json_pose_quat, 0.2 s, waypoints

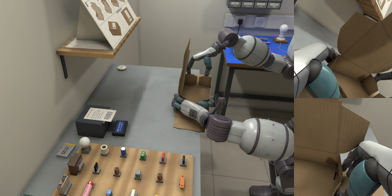R 555 -139 850, 8 39 -92, 98 -21 -1, 49, tips 18 23 153, 29 96 155, 6 90 154. L 573 77 845, -11 -97 -24, -99 11 1, 119, tips 21 23 146, 30 -141 147, 6 -137 151. Base. Camera 626 1035 1467, 14 -82 -55, -99 -17 -1
{"right": {"position": [0.555, -0.139, 0.850], "rotation": [0.132, -0.760, -0.617, -0.158], "gripper": 0.049, "thumb": [0.018, 0.023, 0.153], "index": [0.029, 0.096, 0.155], "middle": [0.006, 0.090, 0.154]}, "left": {"position": [0.573, 0.077, 0.845], "rotation": [0.463, 0.529, -0.583, 0.409], "gripper": 0.119, "thumb": [0.021, 0.023, 0.146], "index": [0.030, -0.141, 0.147], "middle": [0.006, -0.137, 0.151]}, "base": [0.000, 0.000, 0.000]}

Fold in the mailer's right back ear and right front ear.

{"right": {"position": [0.554, -0.160, 0.856], "rotation": [0.123, -0.750, -0.628, -0.170], "gripper": 0.054, "thumb": [0.023, 0.021, 0.154], "index": [0.030, 0.094, 0.155], "middle": [0.006, 0.095, 0.154]}, "left": {"position": [0.572, 0.073, 0.844], "rotation": [0.463, 0.527, -0.586, 0.406], "thumb": [0.021, 0.012, 0.150], "index": [0.030, -0.130, 0.151], "middle": [0.006, -0.133, 0.151]}}
